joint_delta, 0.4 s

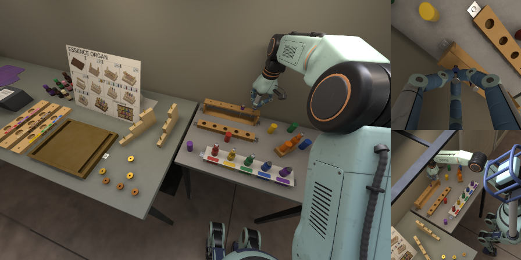R joints -2 32 66 0 71 -91, 582 25 118, -1 0 -100, -5 100 0, 8, tips 0 -12 145, 10 5 146, -11 6 146. Torso joints 205. Base. Camera 49 222 594, 58 10 -81, 16 -99 0

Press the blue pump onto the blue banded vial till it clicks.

R500475448500577499492t500511495i486492492m515492491 B500500500
